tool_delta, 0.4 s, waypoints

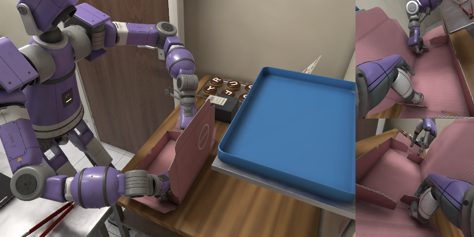R -68 802 590, 8 99 7, 70 -10 71, 0, tips 17 33 108, 20 46 105, 6 46 61, -10 43 56. L 0 731 796, 0 100 -7, -1 7 100, 37, tips 15 -12 125, 15 -84 126, 6 -44 75, -10 -40 66. Base. Camera 818, -3 62 79, 100 4 0

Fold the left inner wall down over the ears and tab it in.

R500500503500500500500t504522486i505482480m500499501r500500500 L469587478506502516474t500487498i501517498m500500498r500500499 B500500500
